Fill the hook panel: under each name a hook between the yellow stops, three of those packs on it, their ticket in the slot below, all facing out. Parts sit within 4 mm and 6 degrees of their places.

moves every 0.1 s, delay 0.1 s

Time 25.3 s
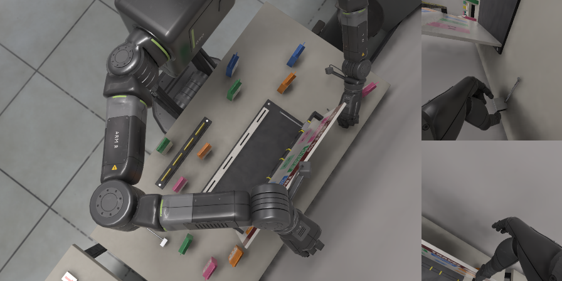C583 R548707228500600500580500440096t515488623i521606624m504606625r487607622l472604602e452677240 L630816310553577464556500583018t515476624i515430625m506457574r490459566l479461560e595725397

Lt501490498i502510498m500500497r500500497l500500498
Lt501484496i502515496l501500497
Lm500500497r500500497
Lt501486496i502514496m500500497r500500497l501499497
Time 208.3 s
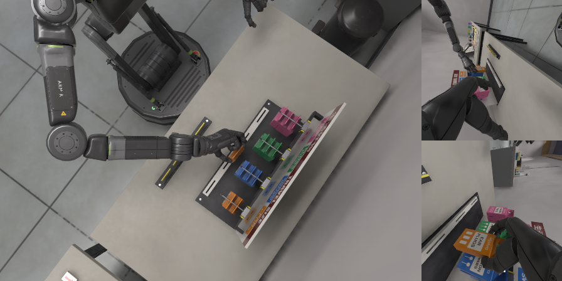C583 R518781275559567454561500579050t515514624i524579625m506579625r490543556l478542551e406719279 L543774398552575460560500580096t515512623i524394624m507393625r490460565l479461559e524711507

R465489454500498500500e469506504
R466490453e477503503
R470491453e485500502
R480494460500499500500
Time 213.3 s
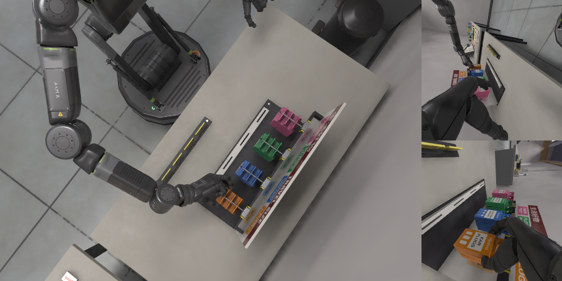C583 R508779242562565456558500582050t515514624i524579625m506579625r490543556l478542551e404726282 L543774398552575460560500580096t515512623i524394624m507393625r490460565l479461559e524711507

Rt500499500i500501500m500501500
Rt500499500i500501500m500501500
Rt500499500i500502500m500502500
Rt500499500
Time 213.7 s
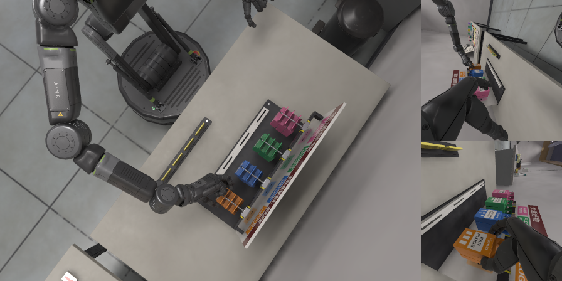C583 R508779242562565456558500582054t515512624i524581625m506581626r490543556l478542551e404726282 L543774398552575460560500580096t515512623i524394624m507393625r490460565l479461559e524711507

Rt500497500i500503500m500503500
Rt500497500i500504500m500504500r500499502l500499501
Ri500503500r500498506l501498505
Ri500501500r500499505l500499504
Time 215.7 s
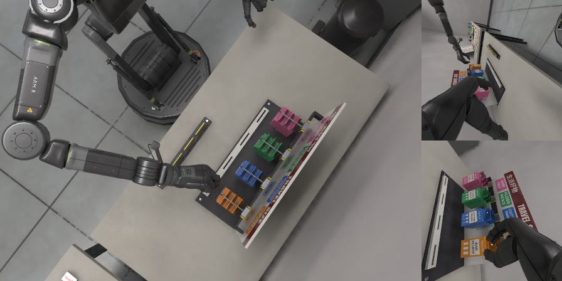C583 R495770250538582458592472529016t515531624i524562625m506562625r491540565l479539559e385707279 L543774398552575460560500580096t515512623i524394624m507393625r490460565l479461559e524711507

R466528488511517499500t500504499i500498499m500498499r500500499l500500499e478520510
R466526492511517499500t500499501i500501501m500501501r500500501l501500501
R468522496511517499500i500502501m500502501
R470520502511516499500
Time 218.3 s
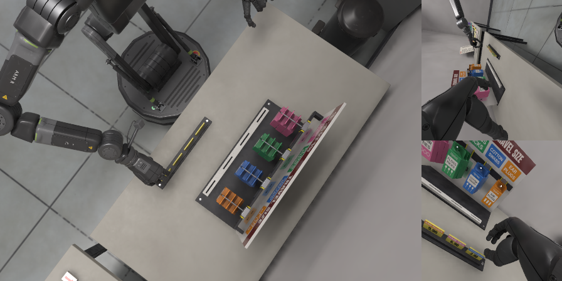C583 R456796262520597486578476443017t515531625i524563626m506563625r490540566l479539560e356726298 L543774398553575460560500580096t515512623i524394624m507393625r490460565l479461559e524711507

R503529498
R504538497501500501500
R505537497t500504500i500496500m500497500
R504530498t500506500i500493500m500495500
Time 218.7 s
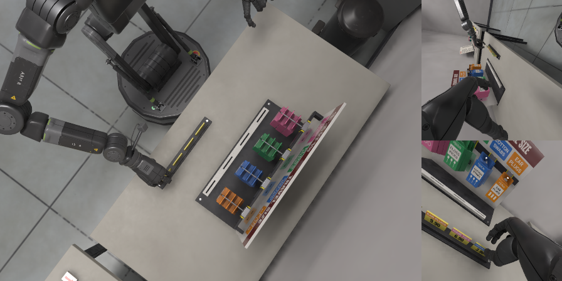C583 R457807261519597487579477443016t515531625i524563626m506563625r490540566l479539560e359734300 L543774398553575460560500580096t515512623i524394624m507393625r490460565l479461559e524711507

R503520499m500495500
R502509499t500505500i500493499m500494500
Rt500505500i500493500m500495500
Rt500505500m500494500
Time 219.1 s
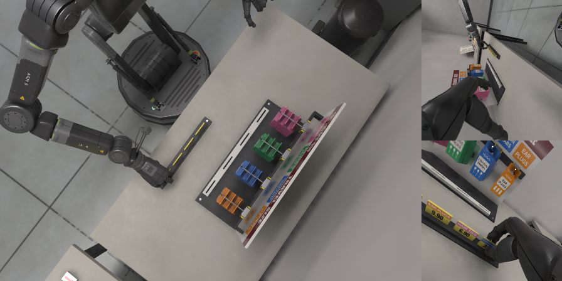C583 R458815260519597487579477443003t515537625i524555626m506556626r490540566l479539560e362740303 L543774398553575460560500580096t515512623i524394624m507393625r490460565l479461559e524711507

Rt500502499i500498499m500499499
Rt500508497i499496498m500498498r500500499l500500499
Rt501513495i498494497m500496497r500500497l500500497
Rt502516494i498493497m499494497l501500497
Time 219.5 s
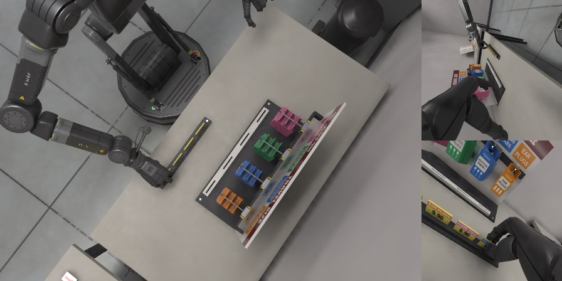C583 R458814260519597487579477443001t515538625i524553626m506555625r490540566l479539559e362741303 L543774398553575460560500580096t515512623i524394624m507393625r490460565l479461559e524711507

Ri498492497r500500497
Rm499494497r500500497l501501497
Ri498491497
Rr500500497
Rr500501497l500500498
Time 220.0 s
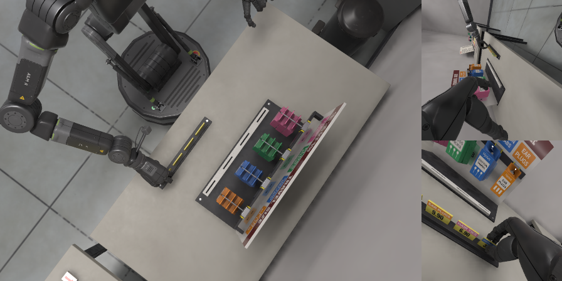C583 R458815260519597487579477443000t515539624i524553626m506554625r490540561l479540555e362741303 L543774398553575460560500580096t515512623i524394624m507393625r490460565l479461559e524711507

hold
Rr500501497l500500498
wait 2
Ri497491496r500501499l500501499
R500497499
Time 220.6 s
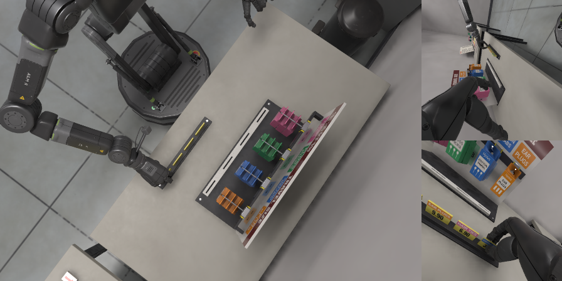C583 R458814260519597487579477443000t515539624i525553626m506554625r490541557l479540552e362741303 L543774398553575460560500580096t515512623i524394624m507393625r490460565l479461559e524711507

R500491499
R503485499499500500500r499501499l500501499
R510485495498500501500
R521489494497500502500
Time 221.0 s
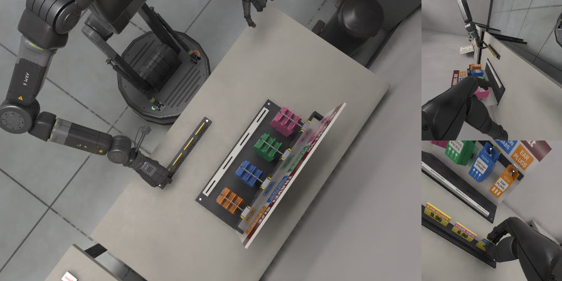C583 R458812260519597486579477443000t515539624i524553626m506554625r490542556l478541551e362739302 L543774398553575460560500580096t515512623i524394624m507393625r490460565l479461559e524711507

R536495501497500502500
R548499510e535527500
R553500514498500501500e541529502
R554499514498500501500
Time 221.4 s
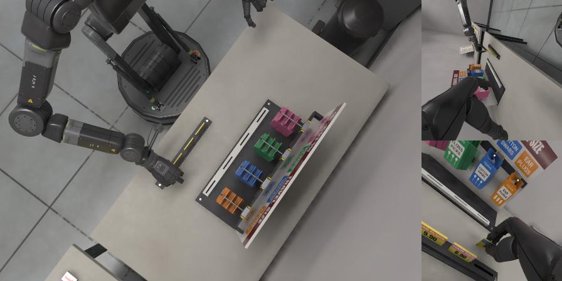C583 R471809260517597483579476444000t515539624i524553625m506554625r489543556l478542551e371745301 L543774398553575460560500580096t515512623i524394624m507393625r490460565l479461559e524711507

R553498515498500501500
R552495516498500501500
R551492516498500501500
R550492515498500501500
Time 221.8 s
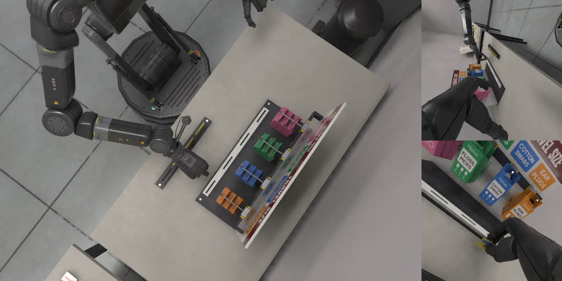C583 R493808266515597480580476444000t515539624i524553625m506554625r489543556l478542551e389755303 L543774398553575460560500580096t515512623i524394624m507393625r490460565l479461559e524711507

R547495514498500501500
R541500510
R525506504499500500500
R511509499
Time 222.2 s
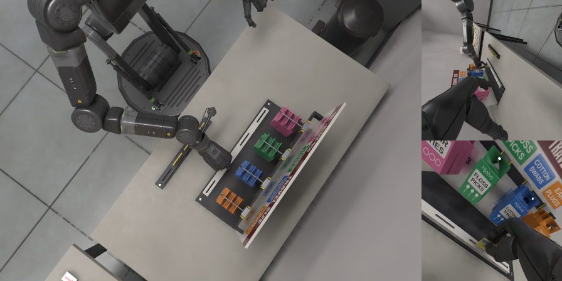C583 R512807272514597478580476445000t515539624i524553625m506554625r489543556l478542551e408760307 L543774398552575460560500580096t515512623i524394624m507393625r490460565l479461559e524711507

R502507498
hold
Rm500495498
hold
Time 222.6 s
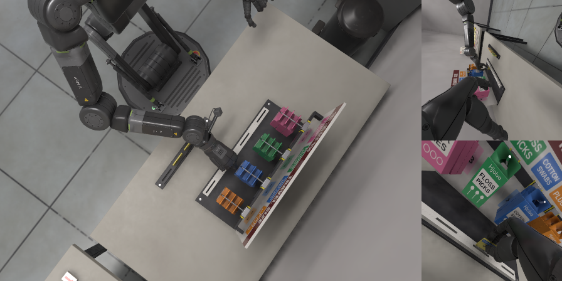C583 R515809272514596477580476445000t515539624i524553625m506554625r489543556l478542551e411761308 L543774398552575460560500580096t515512623i524394624m507393625r490460565l479461559e524711507

hold
hold
R498499499
hold
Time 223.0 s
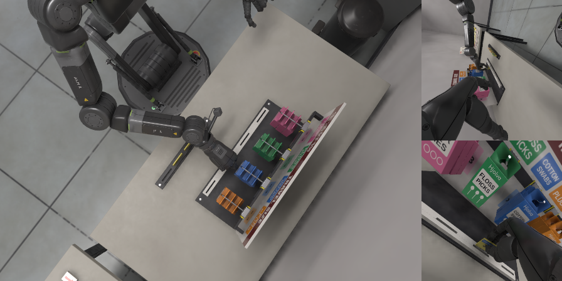C583 R515809272514596477580476445000t515539624i524553625m506554625r489543556l478542551e411761308 L543774398552575460560500580096t515512623i524394624m507393625r490460565l479461559e524711507

R498499499
hold
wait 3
R499501501500502500500
R499503502500504500500
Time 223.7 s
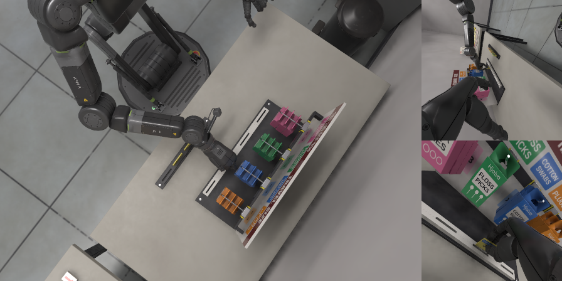C583 R515809271514596477580476445000t515539624i524553625m506554625r489543556l478542551e411761308 L543774398552575460560500580096t515512623i524394624m507393625r490460565l479461559e524711507

R499504502500504500500
R500503501
R501503500
R502502501501500500500
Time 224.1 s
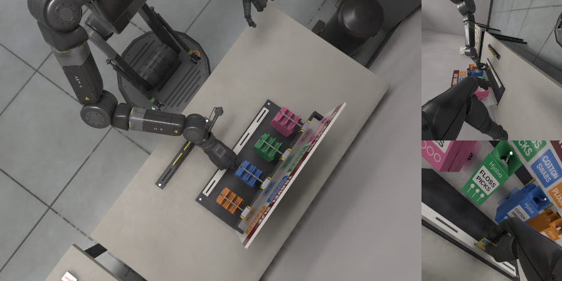C583 R515811272513596477577476441000t515539624i524553625m506554625r489543556l478542551e412762310 L543774398552575460560500580096t515512623i524394624m507393625r490460565l479461559e524711507

R501502501502500498500
R499502499505500496500
R498504497506500495500
R498503497505500496500
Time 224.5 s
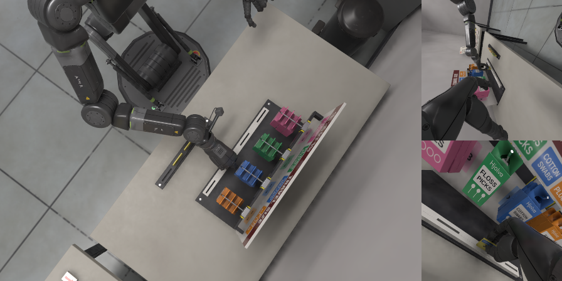C583 R515812272515597480577476441000t515539624i524553625m506554625r489543556l478542551e412762310 L543774398552575460560500580096t515512623i524394624m507393625r490460565l479461559e524711507

R499503497503500498500
R500503498
R500503498
hold
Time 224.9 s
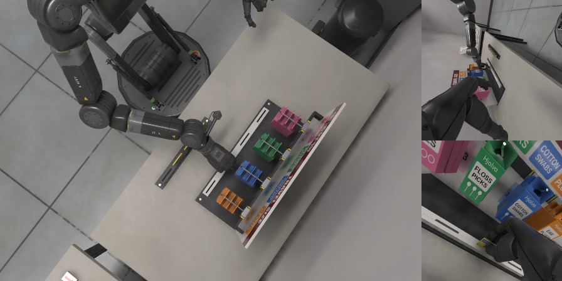C583 R515813272518597485576476439000t515539624i524553625m506554625r489543556l478542551e411762310 L543774398552575460560500580096t515512623i524394624m507393625r490460565l479461559e524711507

R500500499
hold
hold
hold
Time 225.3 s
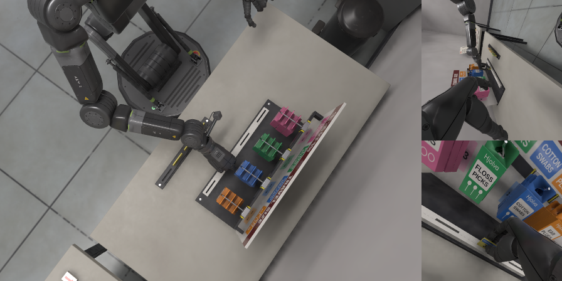C583 R515814271518597485576476439000t515539624i524553625m506554625r489543556l478542551e411762310 L543774398552575460560500580096t515512623i524394624m507393625r490460565l479461559e524711507

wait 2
Rt503514495
Rt501507498i499496498m500498499
Rt500499500i500501500m500501500
hold
Rt500498500i500501500m500502500
Rt500498500i500502500m500502500
Rt500497500i500503500m500503500
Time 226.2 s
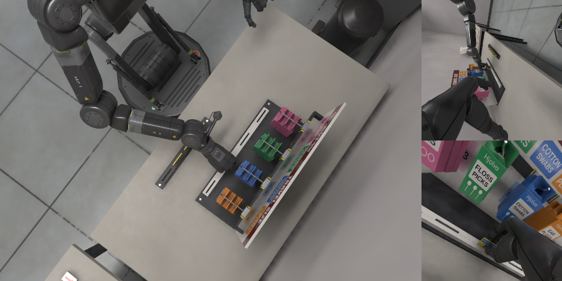C583 R515814271518597485576476439003t515537625i524555626m506556625r489543556l478542551e411762310 L543774398552575460560500580096t515512623i524394624m507393625r490460565l479461559e524711507

Rt500496500i500506500m500504500r500498503l500499501
Rr500498506l501498505
Rr501498506l500498504
Rr500500503l501499506
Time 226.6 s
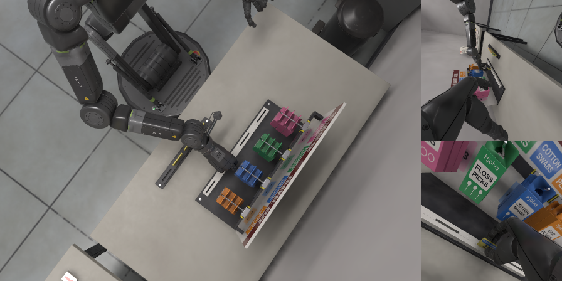C583 R515814271518597485576476439011t515533625i524560626m506560625r490541559l478541552e411762310 L543774398552575460560500580096t515512623i524394624m507393625r490460565l479461559e524711507

Rr500500502
Rr500500502l501499504
R498495501498500497500r500499503l500500502e495500499
R497489501495500493500r500500502l500500501
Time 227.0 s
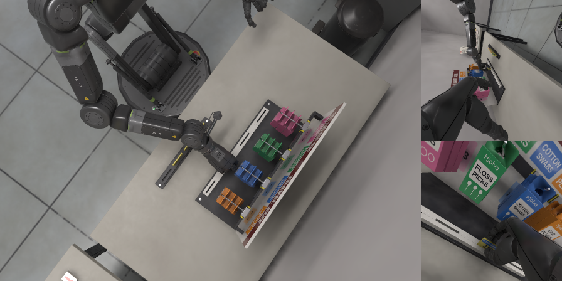C583 R515814271518597485576476439013t515533624i524561626m506561625r490540563l479539558e411762310 L543774398552575460560500580096t515512623i524394624m507393625r490460565l479461559e524711507

R493483506494500491500t500498500i500502500m500502500r500500502
R487480512494500490500
R479479523496499494500
R470481533500498500500
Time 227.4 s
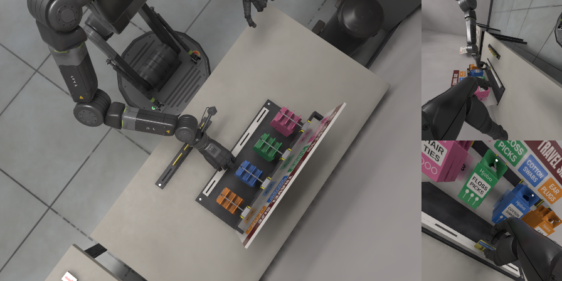C583 R513808274529593478572464441016t515531624i524562626m506562625r490540566l478539559e404764312 L543774398552575460560500580096t515512623i524394624m507393625r490460565l479461559e524711507

R465483539503498505500
R463485541504498506500
R464485541504498506500e469494501
R465486540504498506500e473493500
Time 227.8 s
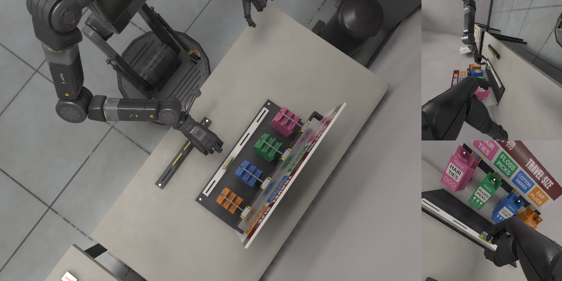C583 R500801289527594480575467443017t515531624i524563626m506562625r490540566l478539559e389764315 L543774398552575460560500580096t515512623i524394624m507393625r490460565l479461559e524711507

R471488534504499506500
R479492524503499505500
R488496513502499503500
hold
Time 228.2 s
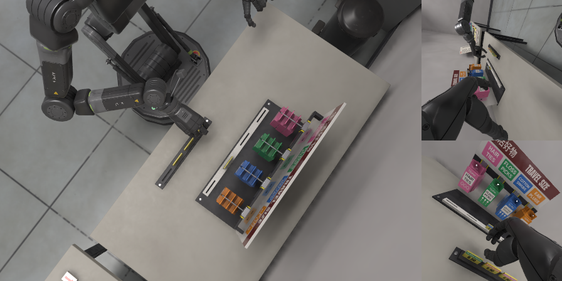C583 R488796303521597484578474443017t515531624i524563626m506562625r490540566l478539559e380762316 L543774398552575460560500580096t515512623i524394624m507393625r490460565l479461559e524711507

hold
R500500499
hold
hold
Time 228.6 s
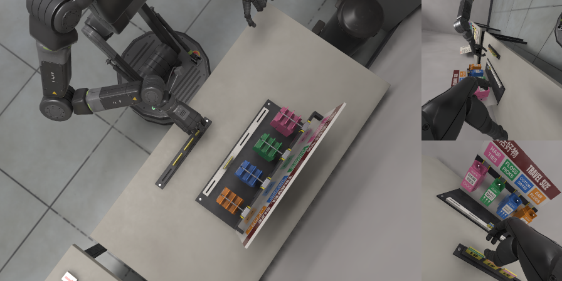C583 R487795304520597485579476443017t515531624i524563626m506562625r490540566l478539559e379762316 L543774398552575460560500580096t515512623i524394624m507393625r490460565l479461559e524711507

hold
R502514498
R503529497
R504539497
R504538496500501500500t500504500i500496500m500497500
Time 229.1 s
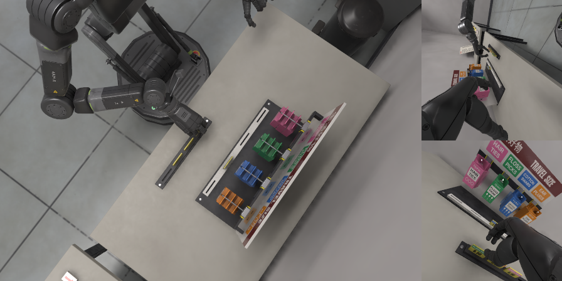C583 R487803304519597486579476443017t515531624i524563626m506562625r490540566l478539559e380763317 L543774398552575460560500580096t515512623i524394624m507393625r490460565l479461559e524711507

R503530497t500506500i500494500m500495500
R502520498i500494500m500495500
R501509499t500505500i500494500m500495500
Rt500505500i500494500m500495500
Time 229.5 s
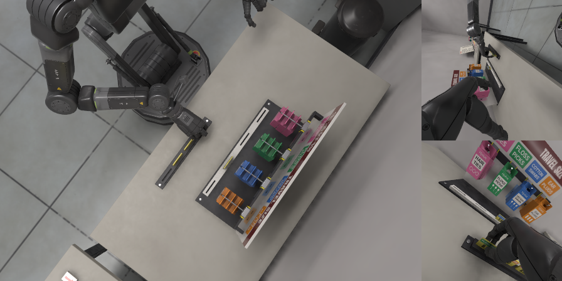C583 R489814303519597486578476442006t515536625i524557626m506558625r490540566l478539559e381766322 L543774398552575460560500580096t515512623i524394624m507393625r490460565l479461559e524711507

Rt500505500i499494500m500495500
Rt500501499i499497499m500499499
R500500499t501507497i499496498m500498498r500500499
Rt502513495i498494497m500496497r500500497l501500497
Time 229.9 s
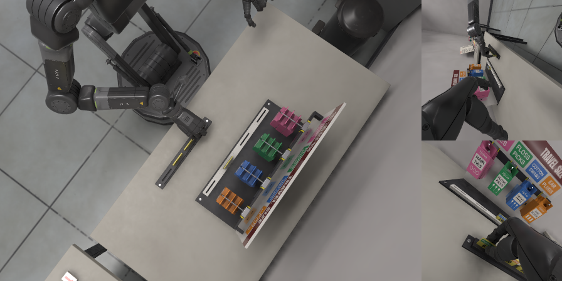C583 R489814303519597485578476442002t514537625i524553626m506554625r490540566l478539559e381766322 L543774398552575460560500580096t515512623i524394624m507393625r490460565l479461559e524711507

Rt502518494i499495497m500494497
Rt502517494i499496497m500496498r500500497
Rr500500497l501500498
R501500499i498495497l501500498
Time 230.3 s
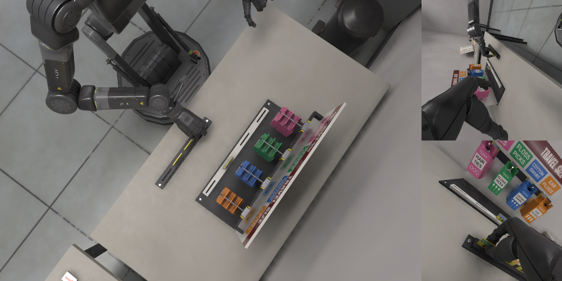C583 R489814303519597485578476442000t515539624i524553626m507553624r490540562l479539556e381766322 L543774398552575460560500580096t515512623i524394624m507393625r490460565l479461559e524711507

Rt502514495i498493497m499495498r500500497l500500498
Rm499494497l500500498
Rt502513495r500501497l500500498
hold
Rr500501498l500501498
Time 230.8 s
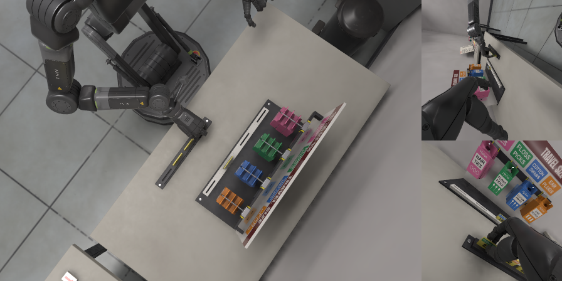C583 R489814303519597485578476442000t515539624i524554626m506554624r490540558l479539553e382767322 L543774398552575460560500580096t515512623i524394624m507393625r490460565l479461559e524711507

R500500499
R500496499
R500488499r499501499l500501499e499495492
R507482498e506496490
R519482496499500501500
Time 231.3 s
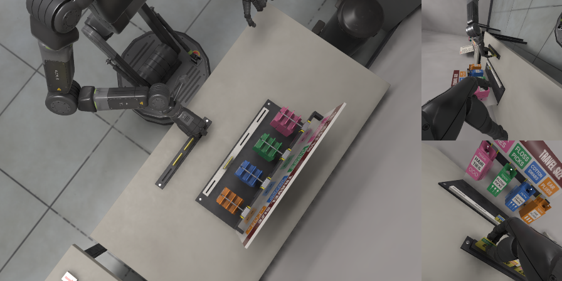C583 R489811303519597485578476442000t515539624i524554626m506554624r490541557l478541551e381766321 L543774398553575460560500580096t515512623i524394624m507393625r490460565l479461559e524711507

R535486493498500502500r500502499l500501500
R548491491498500502500
R555494490497499502500
R558494489496499502500
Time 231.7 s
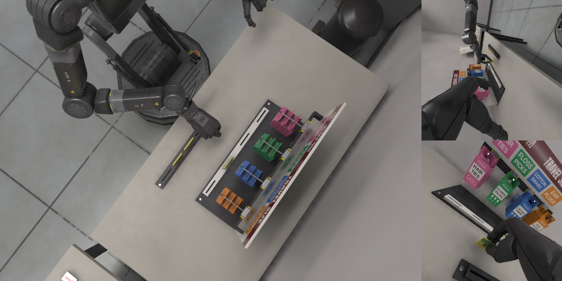C583 R504807300517597483579476443000t515539624i524554626m506554624r490543556l478542551e394767319 L543774398553575460560500580096t515512623i524394624m507393625r490460565l479461559e524711507

R556496489496500502500
R553499489497500502500e556493501
R541504490498500501500e544491501
R524510492
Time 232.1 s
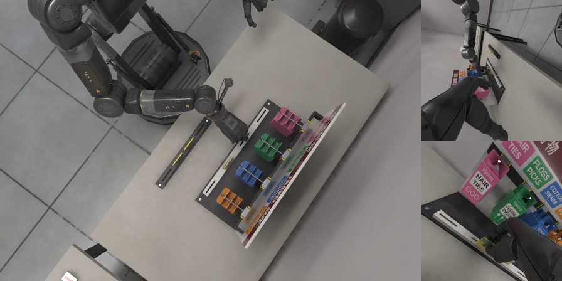C583 R527806295514597478580476445000t515539624i524554626m506554624r490543556l478542551e419767319 L543774398552575460560500580096t515512623i524394624m507393625r490460565l479461559e524711507

R509511495499500500500
R501507498
hold
Rt501512496m499493497
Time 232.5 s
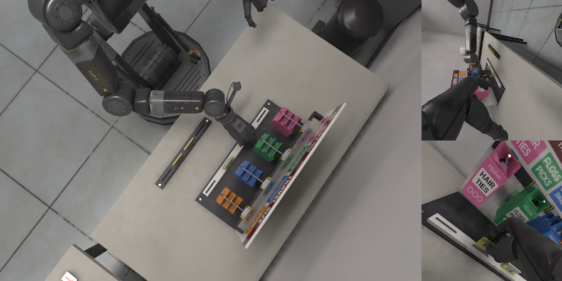C583 R531809294513596477580476445000t515539624i524554626m506554624r490543556l478542551e426765320 L543774398552575460560500580096t515512623i524394624m507393625r490460565l479461559e524711507

hold
hold
hold
hold
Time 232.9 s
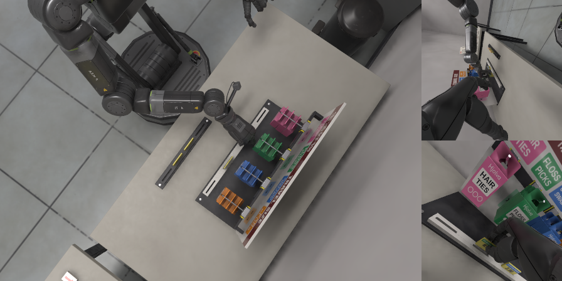C583 R531809294513596477580476445000t515539624i524553626m506553624r490543556l478542551e426765320 L543774398552575460560500580096t515512623i524394624m507393625r490460565l479461559e524711507

R498499500
hold
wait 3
R499500500500500502500
R499502500500499504500
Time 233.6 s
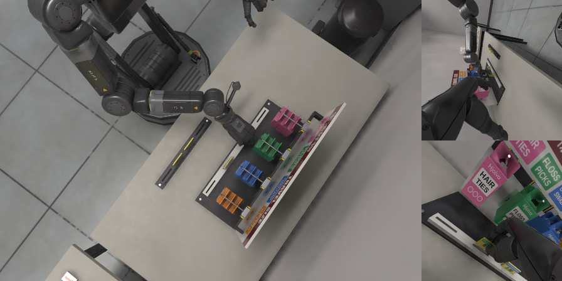C583 R531809294513596477580476445000t514539624i524553626m506553624r490543556l478542551e425765320 L543774398552575460560500580096t515512623i524394624m507393625r490460565l479461559e524711507

R500504501499498505500
R501503500
R502502500500500501500
R501501500501500499500
